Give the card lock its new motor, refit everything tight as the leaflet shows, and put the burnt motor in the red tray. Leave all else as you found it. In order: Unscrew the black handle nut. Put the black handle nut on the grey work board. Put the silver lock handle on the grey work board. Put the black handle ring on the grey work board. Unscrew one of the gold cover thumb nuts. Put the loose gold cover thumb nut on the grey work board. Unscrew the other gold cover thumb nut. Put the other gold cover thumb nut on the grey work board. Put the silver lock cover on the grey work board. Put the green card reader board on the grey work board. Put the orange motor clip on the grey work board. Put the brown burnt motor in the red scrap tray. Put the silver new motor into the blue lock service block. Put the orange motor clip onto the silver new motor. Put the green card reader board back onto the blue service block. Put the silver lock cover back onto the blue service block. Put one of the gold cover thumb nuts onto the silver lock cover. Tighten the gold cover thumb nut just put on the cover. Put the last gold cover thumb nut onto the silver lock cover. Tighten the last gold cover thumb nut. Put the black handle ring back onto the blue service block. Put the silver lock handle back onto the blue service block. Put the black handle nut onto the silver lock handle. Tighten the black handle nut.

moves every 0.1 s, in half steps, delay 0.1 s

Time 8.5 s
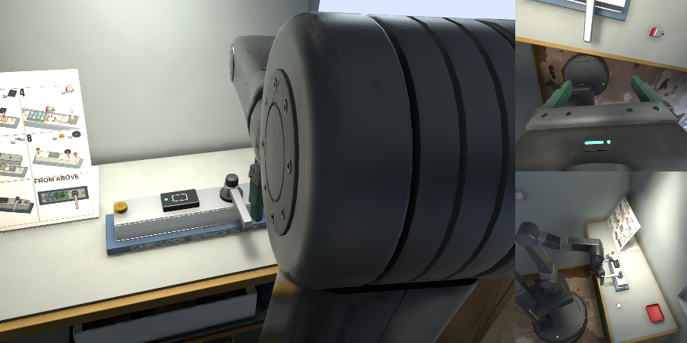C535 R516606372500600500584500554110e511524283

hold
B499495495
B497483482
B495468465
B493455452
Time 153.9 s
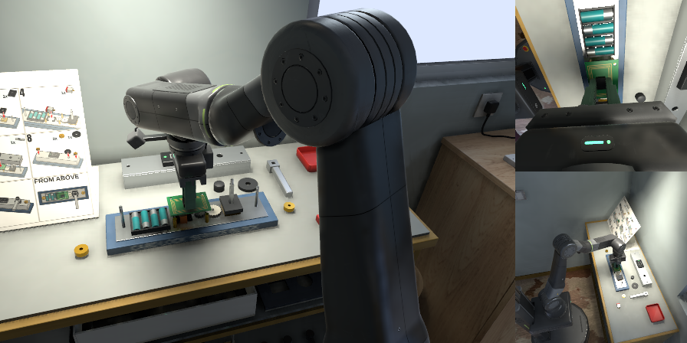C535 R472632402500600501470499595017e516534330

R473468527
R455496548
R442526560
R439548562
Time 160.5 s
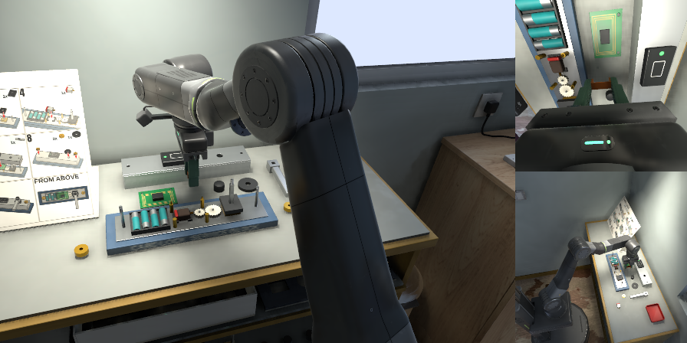C535 R471637426500600500470501595035e509546348

R502536502
R502522498
R502510498
hold
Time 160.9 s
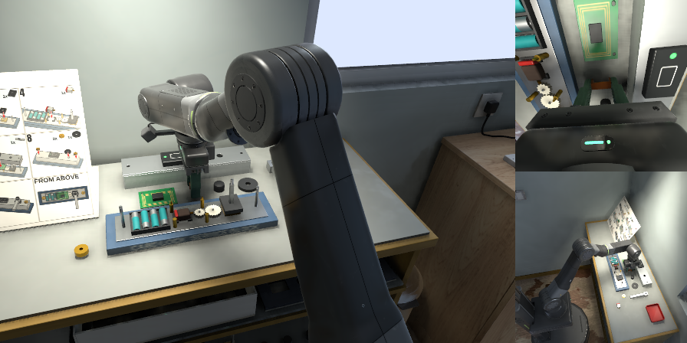C535 R471646428500600500470500595035e507549351

hold
R502498498500500500513
hold
hold
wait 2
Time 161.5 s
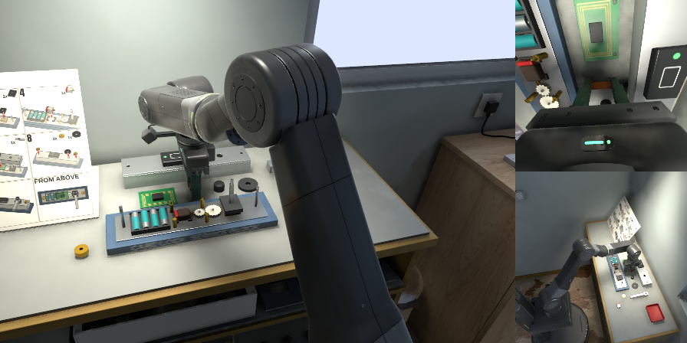C535 R472646428500600500470500595047e507549352

hold
R500486500
R500466500
R501442490
R499424474
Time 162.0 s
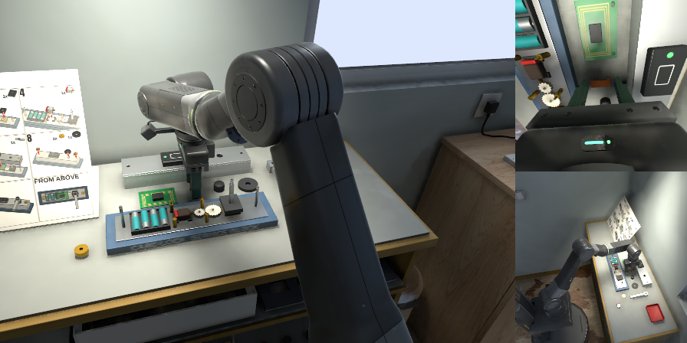C535 R471641428500600500470500595048e508547349

R495428445
R493450415
R492478403
R493500413
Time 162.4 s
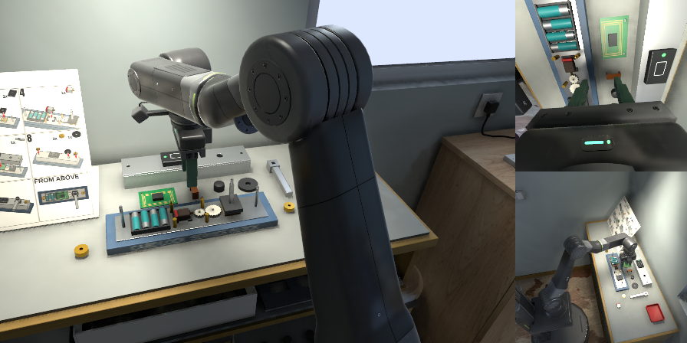C535 R470629417500600501470499595048e512540340

R496512435
R498514462
R500508480
hold
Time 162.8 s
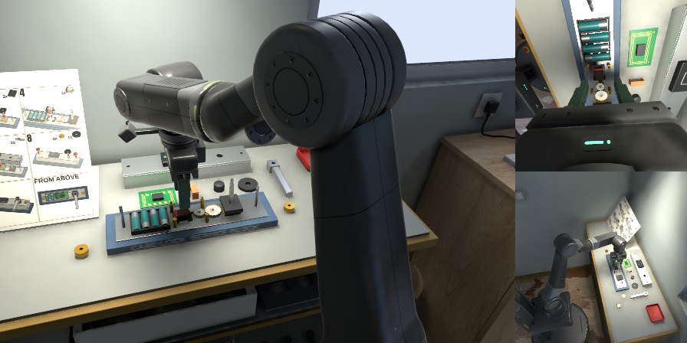C535 R469631403500600501470499595048e515535331

R502500498
hold
hold
R502510498500500502488
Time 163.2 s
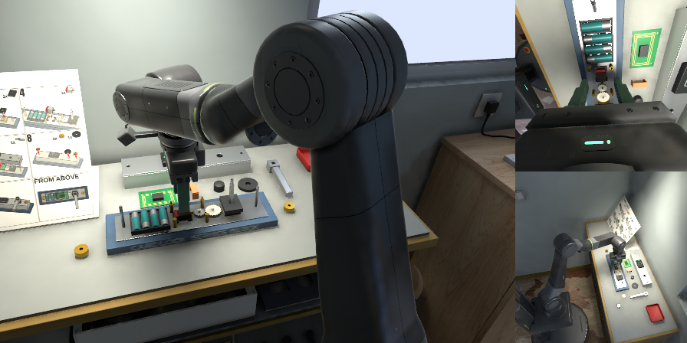C535 R469631402500600500470500595048e515535330

R502522498
R500530498
R500532498
R502526498
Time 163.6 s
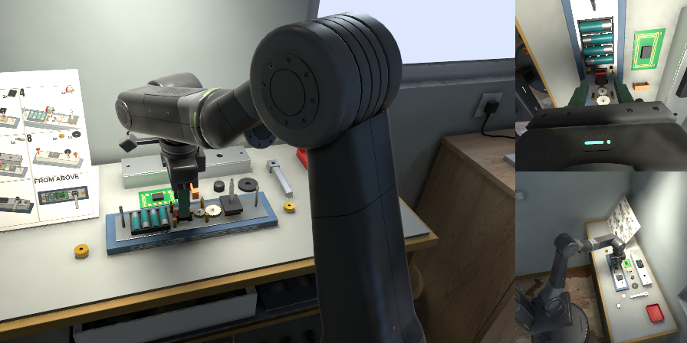C535 R469636402499600500470500595042e514536332

R502518498
hold
hold
R502498498
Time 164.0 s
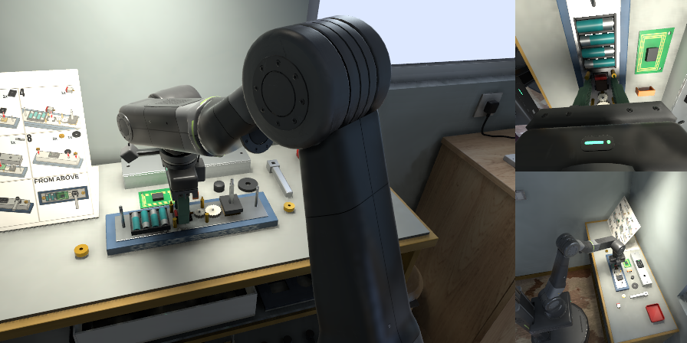C535 R469640402499600500470500595036e512537333

hold
R502498498500500500464
hold
hold
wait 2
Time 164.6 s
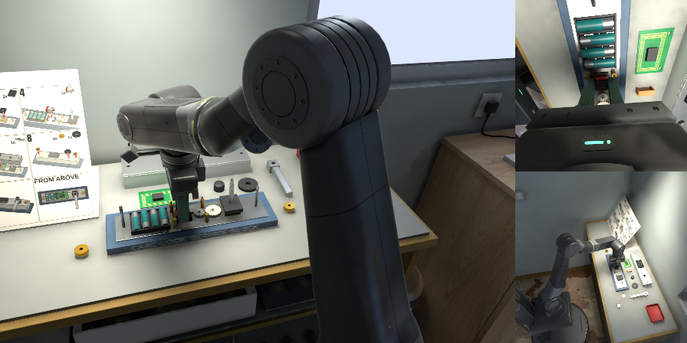C535 R469640402499600500470500595022e512537333

hold
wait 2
R502478500
R502456500
R502440498
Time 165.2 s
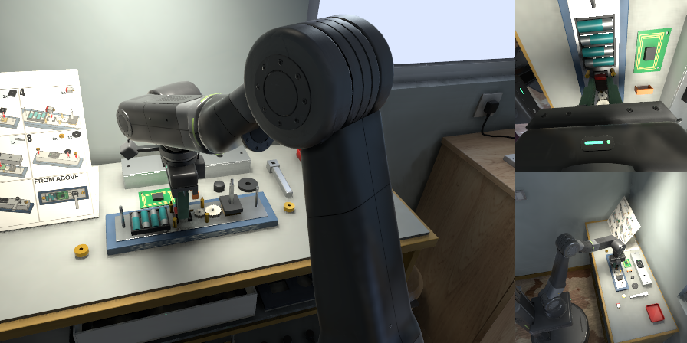C535 R469636402499600500470500595021e514536332

R502434500
R511436507
R524442517
R551456537
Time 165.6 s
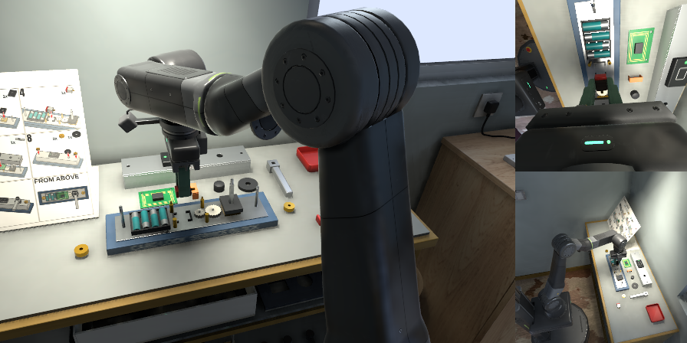C535 R470624403499600500470500595021e516534329

R575472558
R589490571
R593500574
R593506574500500498500
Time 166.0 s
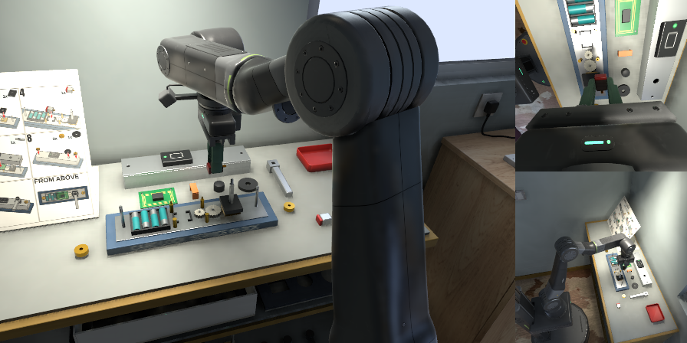C535 R487619416499600500470500595021e521534333

R593510574
R593516574
R593518572
R591518572
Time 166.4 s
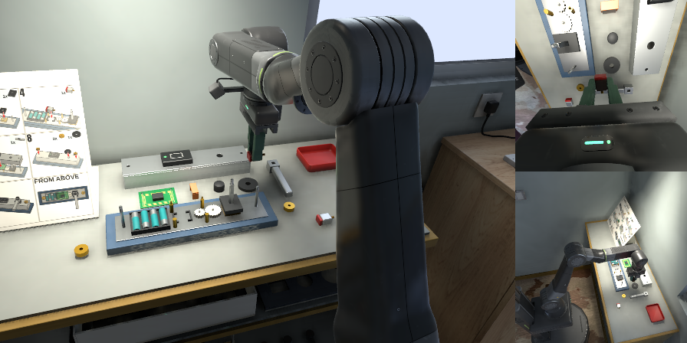C535 R507622433500600499470501595021e526538345

R591520572
R591524572
R589526571
R589526571
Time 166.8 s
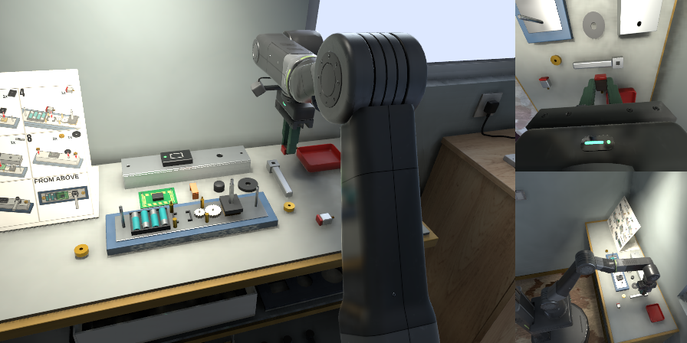C535 R527627450500600499470501595021e532545358

R587526569
R582526565
R571524555
R550520539
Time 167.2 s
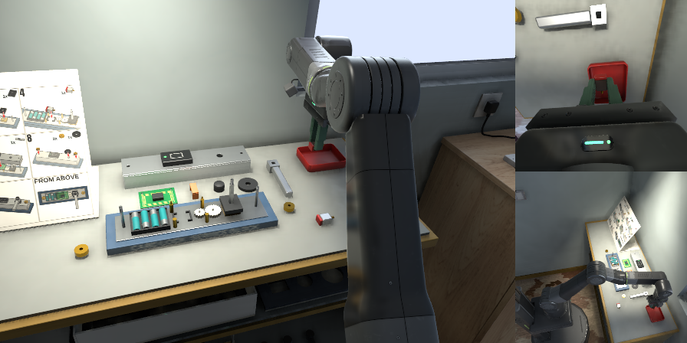C535 R548634466500600499470501595021e540560375

R530512523
R511504509
R502500500
hold
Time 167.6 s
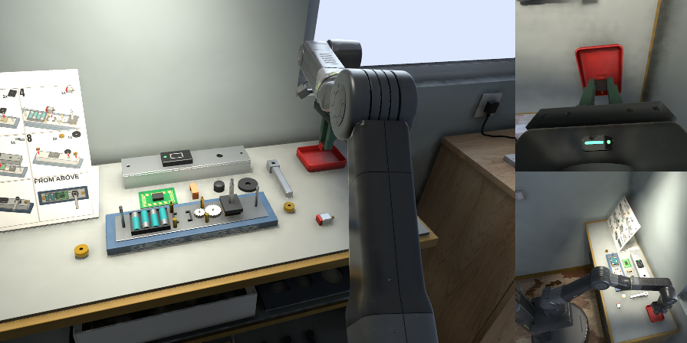C535 R552636470500600500470500595021e542563379

hold
hold
hold
R498498498
R496498498
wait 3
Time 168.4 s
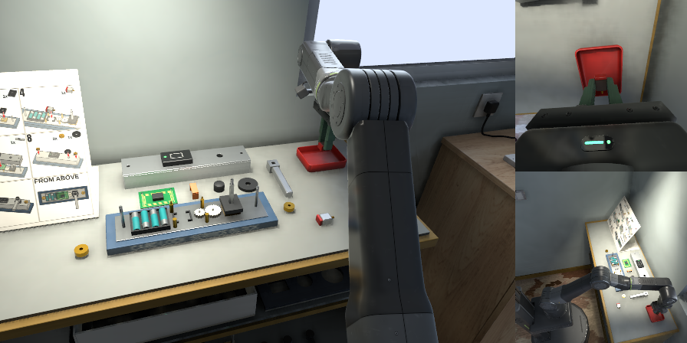C535 R551636470500600500470500595021e542563379

R500510496
R500522496
R500530498
R498532498
R498526498
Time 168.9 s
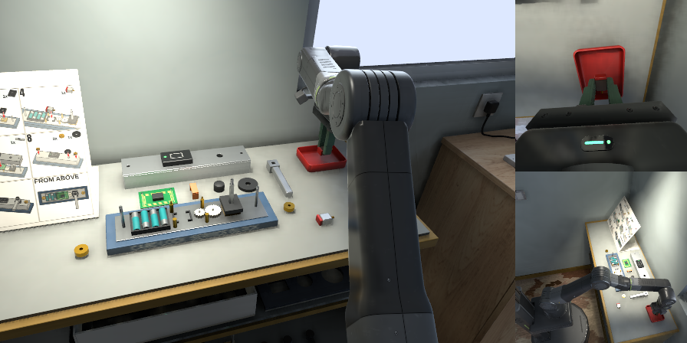C535 R551641470500600500470500595021e542564379

R498516498
R500508498
hold
hold
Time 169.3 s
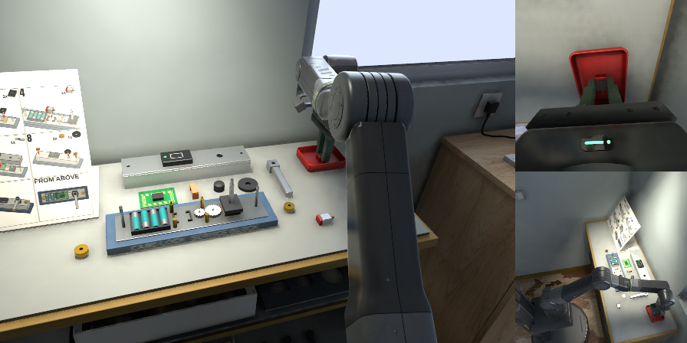C535 R551645470500600500470500595021e542565380

R500498498500500500515
hold
hold
R498498498
hold
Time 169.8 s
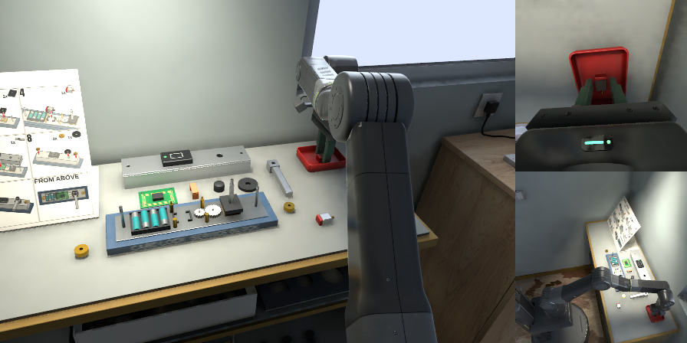C535 R551645470500600500470500595036e542565380

hold
R500494498
R500476498
R499458494
R497458472
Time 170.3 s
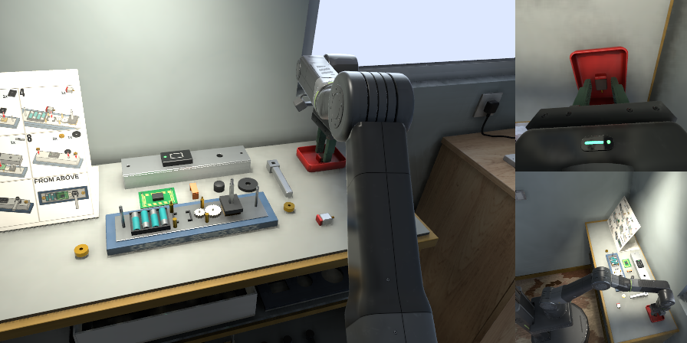C535 R551643470500600500470500595036e542564380

R493468445
R489478414
R487486392
R486492380
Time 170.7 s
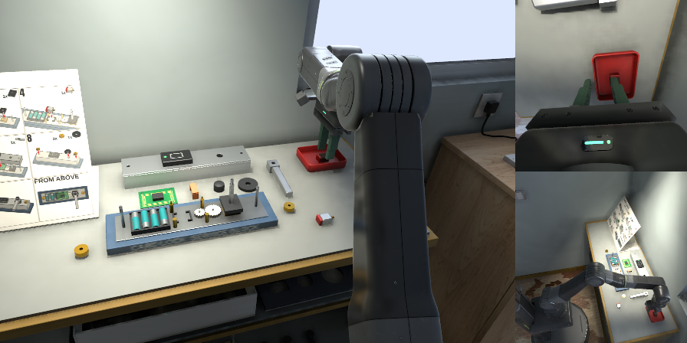C535 R550636459500600500470500595036e542553369

R486496378
R486498378
R486500380
R487502388
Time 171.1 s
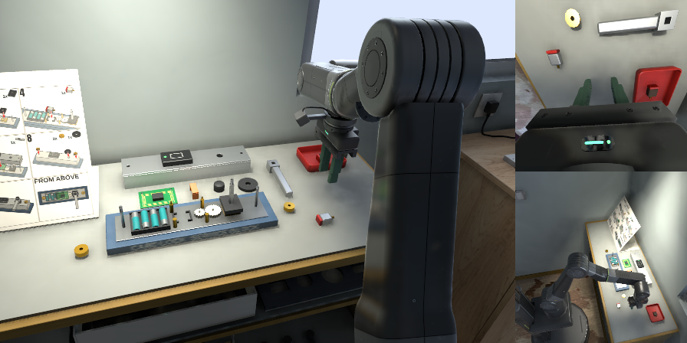C535 R547636432500600500470500595036e542538348

R490504404
R493504433
R496504459
R498502482
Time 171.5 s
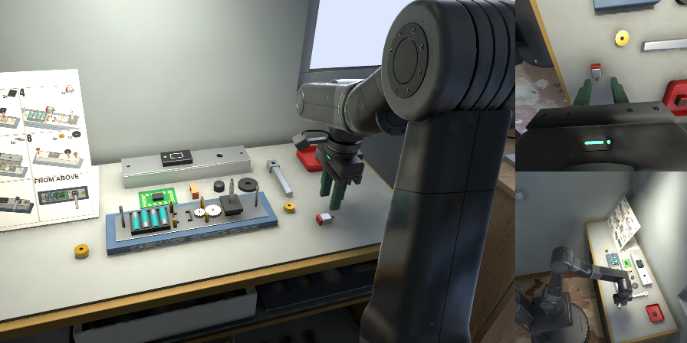C535 R545636412500600500470500595036e542530332

R499500494
hold
hold
hold
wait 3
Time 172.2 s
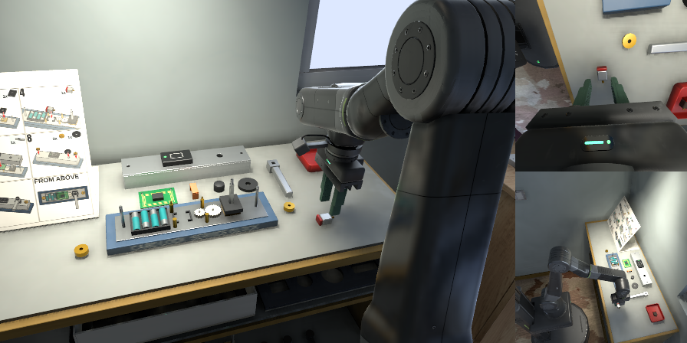C535 R545637409500600500470500595036e542530331

R496510500500502500500
R492522501500504500500
R494530501
R498532500
R500528498
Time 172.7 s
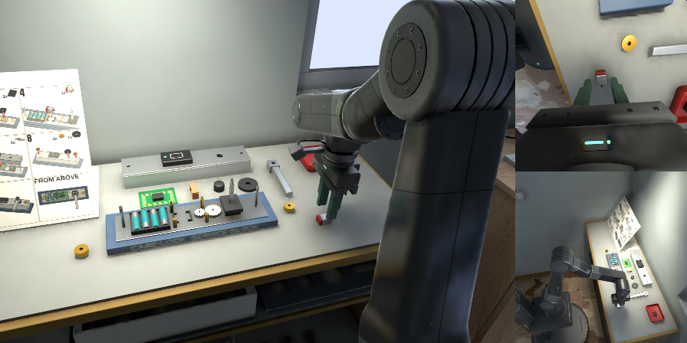C535 R544641410500600499472501596036e541531333

R500518498
R500508498
hold
hold
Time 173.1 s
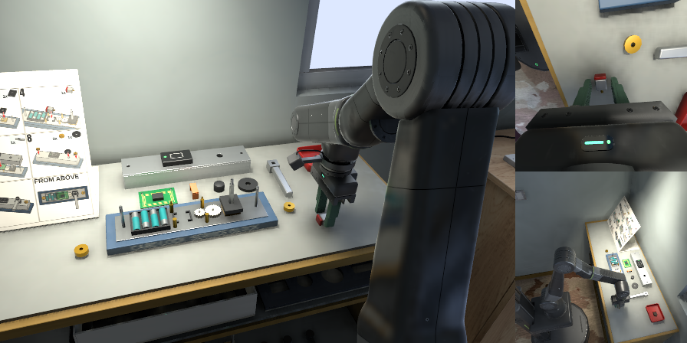C535 R544646410500600500472500596036e541532336

hold
R500498498502502500464
hold
R498500498500500500500
R498500500
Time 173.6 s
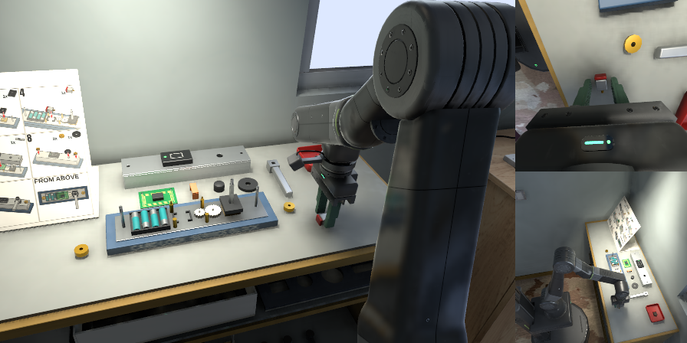C535 R544646410500600500473500596035e541532336

hold
hold
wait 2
R500478498
R494456497
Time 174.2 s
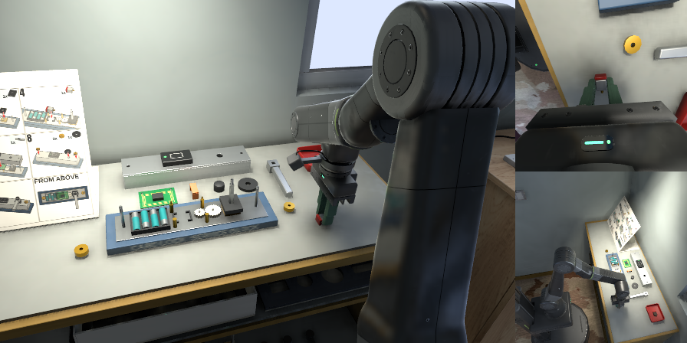C535 R544646410500600500472500596021e541531335

R472440495
R446434493
R423434490500498500500
R407438489
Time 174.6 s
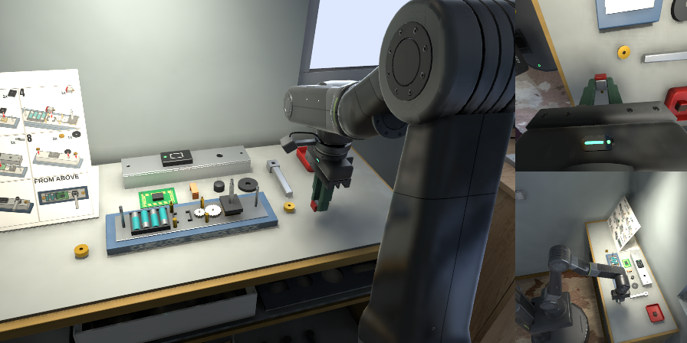C535 R535632409500600500472500596021e539529327

R397444488
R393450487
R389458487
R387464487500498500500
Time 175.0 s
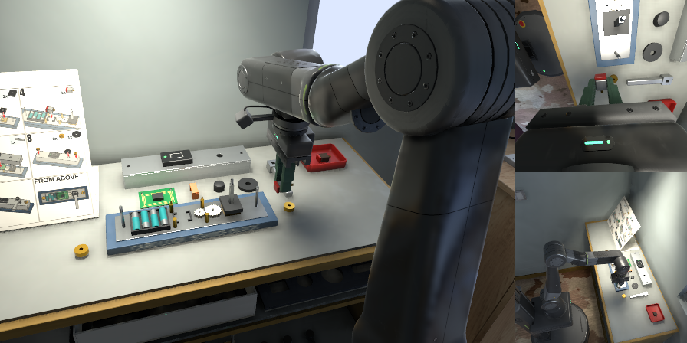C535 R515622407500600500472500596021e535528323

R387472487
R385482486500498502500
R385500486
R391518487
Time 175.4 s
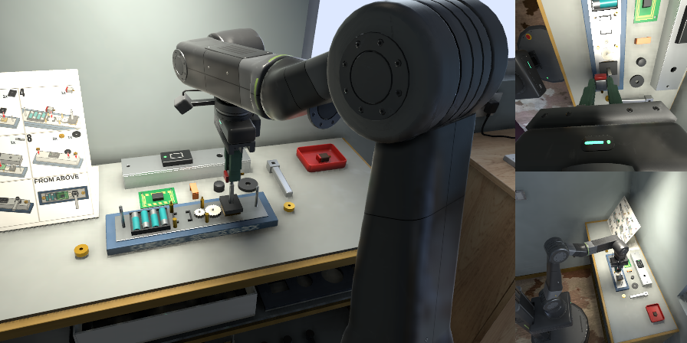C535 R490616404501600500470500596021e527529324

R410546491
R436570494
R468578495
R492570497
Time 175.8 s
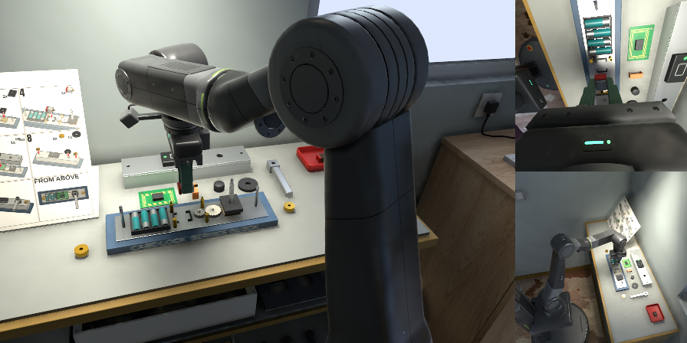C535 R470625402501600500470500595021e516534329

R502548498
R504530498
R504512498
R502502500
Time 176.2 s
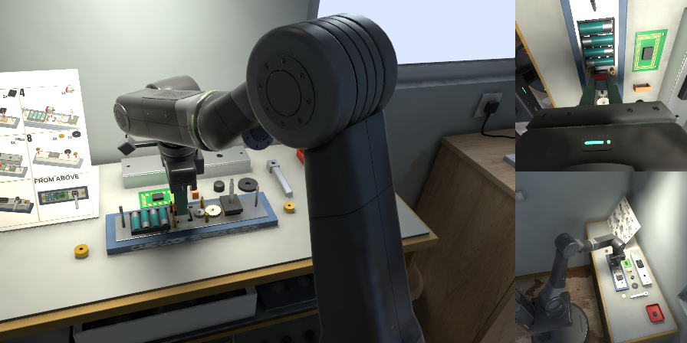C535 R469637402500600500470500595021e513536332

hold
hold
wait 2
R504498498
hold
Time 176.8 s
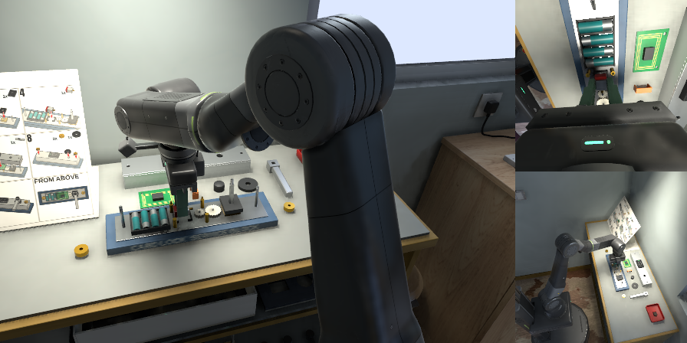C535 R469637402500600500470500595021e513536332

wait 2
R502500500
R502506500
R502508498
R502508498
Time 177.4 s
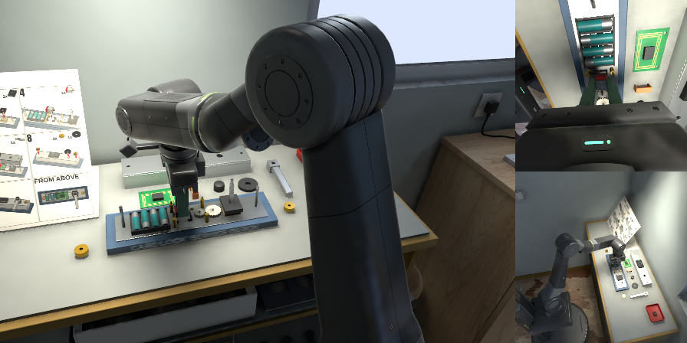C535 R469638402500600500470500595021e513536332

R502508498
R502508498
R502506498
R502500498
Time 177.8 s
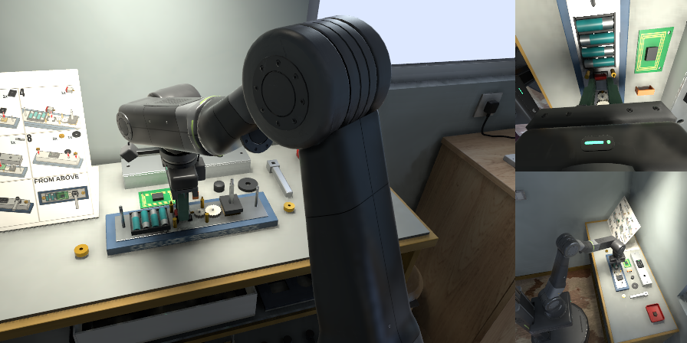C535 R469640402500600500470500595021e512537333

R502498498
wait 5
R502498498500500500529
hold
hold
hold
hold
